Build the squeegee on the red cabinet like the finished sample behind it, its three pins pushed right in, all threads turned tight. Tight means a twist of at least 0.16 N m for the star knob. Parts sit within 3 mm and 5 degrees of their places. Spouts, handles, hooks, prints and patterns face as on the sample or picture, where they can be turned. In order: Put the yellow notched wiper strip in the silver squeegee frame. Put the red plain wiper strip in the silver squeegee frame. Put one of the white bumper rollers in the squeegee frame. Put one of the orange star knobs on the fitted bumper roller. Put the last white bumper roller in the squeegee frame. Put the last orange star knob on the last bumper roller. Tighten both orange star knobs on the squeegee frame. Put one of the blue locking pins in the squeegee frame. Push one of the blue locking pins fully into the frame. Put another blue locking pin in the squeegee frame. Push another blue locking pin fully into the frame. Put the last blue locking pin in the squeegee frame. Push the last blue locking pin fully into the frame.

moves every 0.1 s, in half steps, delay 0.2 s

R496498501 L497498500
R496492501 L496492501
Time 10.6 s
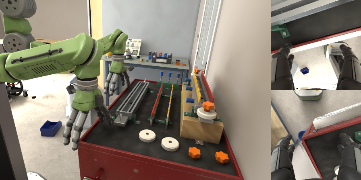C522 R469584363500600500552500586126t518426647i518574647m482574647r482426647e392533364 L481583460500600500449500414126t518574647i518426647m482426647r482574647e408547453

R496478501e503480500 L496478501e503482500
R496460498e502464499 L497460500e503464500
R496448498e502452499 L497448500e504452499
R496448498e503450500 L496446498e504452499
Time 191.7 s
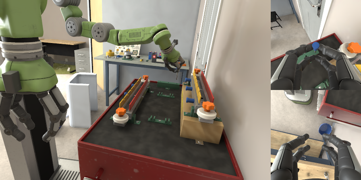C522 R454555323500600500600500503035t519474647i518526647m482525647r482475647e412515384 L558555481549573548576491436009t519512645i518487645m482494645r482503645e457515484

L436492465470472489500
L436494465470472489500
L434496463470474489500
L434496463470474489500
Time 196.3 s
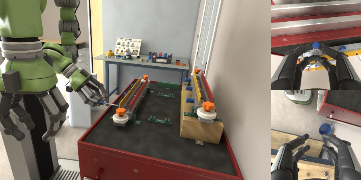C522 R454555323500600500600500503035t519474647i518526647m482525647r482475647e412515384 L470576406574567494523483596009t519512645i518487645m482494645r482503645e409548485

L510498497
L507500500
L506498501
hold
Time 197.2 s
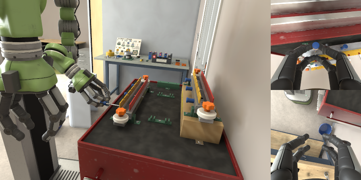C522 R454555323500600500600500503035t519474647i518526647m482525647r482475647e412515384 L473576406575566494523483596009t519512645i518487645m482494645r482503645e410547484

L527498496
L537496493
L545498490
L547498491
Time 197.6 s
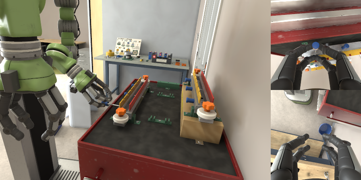C522 R453555323500600500600500503035t519474647i518526647m482525647r482475647e412515384 L477576405574567494523483596009t519511645i518486645m482494645r482503645e411547482

L540500491
L533500494t499481491i500530484m500529482r500471481
L519498499t500493497i500511496m500511495r500489495
L508496501t500501500i500500501m500499500r500501500
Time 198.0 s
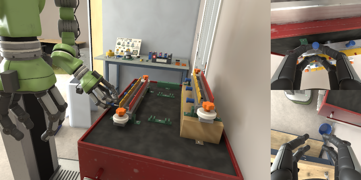C522 R453555323500600500600500503035t519474647i518526647m482525647r482475647e412515384 L483576403574567494523483596009t519511645i518486645m482494645r482503645e413546480

L501498502t500501500i500499500
Lt500502500i500499500m500499500r500501500
L497500502i500499499m500499499r500501499
L493498505t500505500i500495500m500494500r500506500
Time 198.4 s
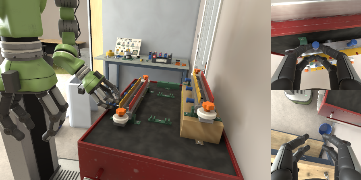C522 R454555323500600500600500503035t519474647i518526647m482525647r482475647e412515384 L484576403575566494523483596013t519514645i518484646m482492646r482506646e413546479

L485498506t500506500i500494500m500491500r500512500
L479498505t499500501i500501501m500501501r500499501
L475500506t499498501m500503501r500497501
L474500509m500504501r500496501
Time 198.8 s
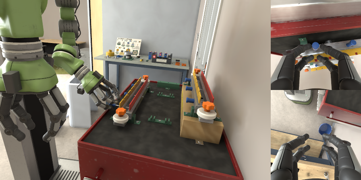C522 R454555323500600500600500503035t519474647i518526647m482525647r482475647e412515384 L483576403575566494523483596023t519519645i518480646m482486646r482513646e413546480

L479500508t500496501i500505500m500505500r500495500
L483498507t500496500i500505500m500505500r500495500
L489500505t500495500i500505500m500506500
L493500505t500495500i500505500
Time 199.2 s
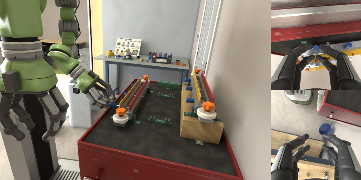C522 R454555323500600500600500503035t519474647i518526647m482525647r482475647e412515384 L478576404575566494523483596014t518515647i518485647m482491647r482507647e411547482

Lt500495500i500505500
L498498501t500495500i500505500
L501498502t500495500i500505500
L503498500t500498499i500504498m500507497r500494497
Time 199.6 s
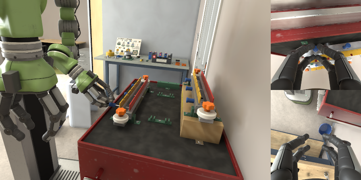C522 R454555323500600500600500503035t519474647i518526647m482525647r482475647e412515384 L477576405575566494523483596002t518509647i518490647m482493648r482506648e411547482

Lt500489494i500517491m500520490r500481490
L503498500t500479488i500531481m500533479r500467479
L510498500t500484492i500523487m500526485r500474485
L519498499t500492496i500512494m500515492r500485492
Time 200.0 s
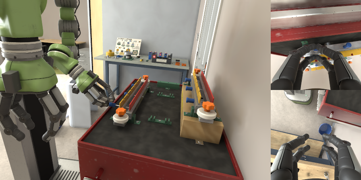C522 R454555323500600500600500503035t519474647i518526647m482525647r482475647e412515384 L478576404575566494523483596000t518505646i518494646m482495647r482505647e411547482

L531496495r500485492
L543494489t500482489i500527483m500530480r500470480
L546496489t500473482i500537472m500541468r500459468
L540496491i500537473r500460469
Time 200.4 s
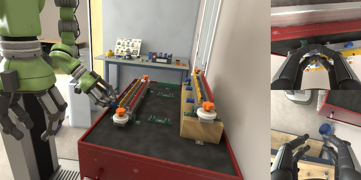C522 R453555323500600500600500503035t519474647i518526647m482525647r482475647e412515384 L481576404574567494523483596000t519505646i518495645m482495647r482505647e412547481

L527496496m500540469
Lt499474483
hold
hold
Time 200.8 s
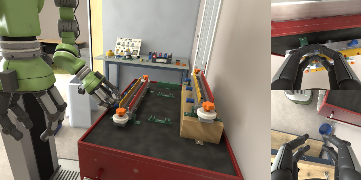C522 R453555323500600500600500503035t519474647i518526647m482525647r482475647e412515384 L484576403574568494523483596000t519504645i518495644m482495647r482504646e414546478

L516494498
L508494501i500536475m500539470r500461471
L496488508t499484490i500525485m500528481r500472481
L483480514t499503498i500502497m500503495r500497495
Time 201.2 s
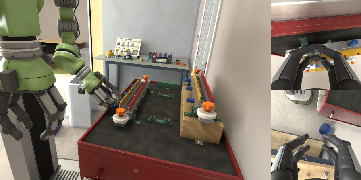C522 R453555323500600500600500503035t519474647i518526647m482525647r482475647e412515384 L484576403574567494523483596000t519504645i518495644m482495647r482504646e414546479

L471470525t500517502i500484502m500484500r500516500
L463460534t500517502i500482502m500482501r500518501
L460450541
L464446543m500492501
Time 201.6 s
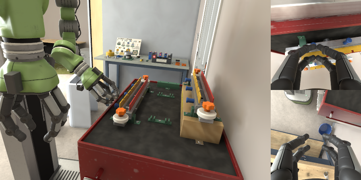C522 R455555323499600500600501503035t519474647i518526647m482525647r482475647e412515384 L481572406574566494523483596008t519514645i518489645m482489645r482510645e412546481

L471450538
L477458533
L485470523
L490480514
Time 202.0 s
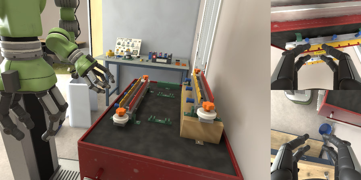C522 R454555323500600500600500503035t519474647i518526647m482525647r482475647e412515384 L474562414575566493524483596029t519523647i518478646m482477647r482522647e409546488

L493490507
L496496505
hold
hold
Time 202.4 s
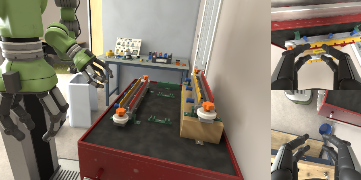C522 R454555323500600500600500503035t519474647i518526647m482525647r482475647e412515384 L473558416575566494523483596029t519523647i518477647m482477647r482523647e409546490

hold
hold
hold
hold
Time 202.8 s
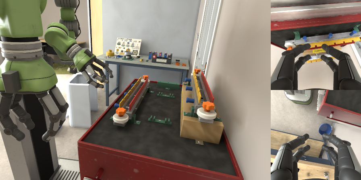C522 R454555323500600500600500503035t519474647i518526647m482525647r482475647e412515384 L473558416575566494523483596029t519523647i518477647m482477647r482523647e409546489

L497498502
hold
hold
hold
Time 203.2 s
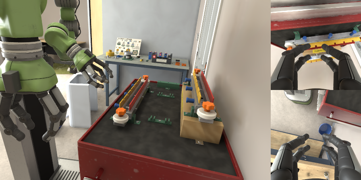C522 R454555323500600500600500503035t519474647i518526647m482525647r482475647e412515384 L473558416575566494523483596029t519523647i518477647m482477647r482523647e409546489

done
